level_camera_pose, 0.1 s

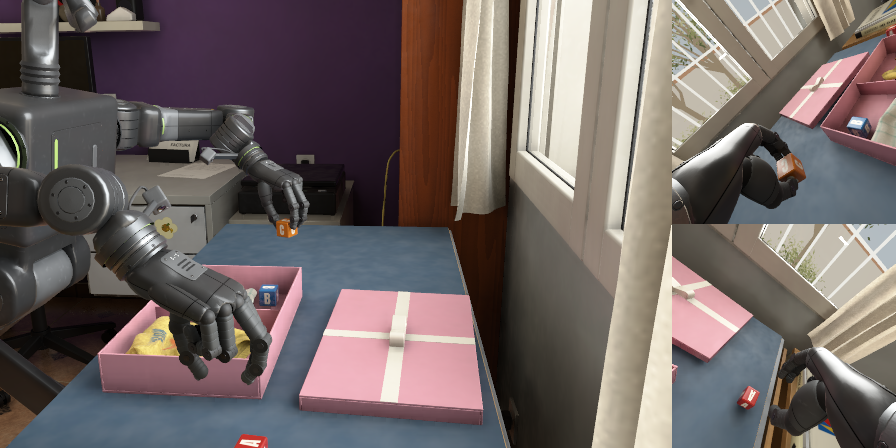R -124 322 580, 12 99 -2, 97 -12 -21, 41, tips 16 21 124, 24 76 125, 6 78 125, -10 40 65, -21 39 59. L -105 342 1204, 22 97 -14, -81 26 52, 28, tips 15 -25 124, 24 -68 125, 7 -68 125, -10 -42 56, -22 -42 51. Base. Camera 469, 0 28 96, 100 1 0
R469581395512599498597488479041t500500500i500500500m500500500r500500500l500500500 L474585551522597486419526552028t500500500i500500500m500500500r500500500l500500500 B500500500

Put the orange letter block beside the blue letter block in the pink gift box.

R471582396515599497597484480050t499493501i500503500m500501500r500500501 L472585542523597488413526543013t502482495i499509498m500507498
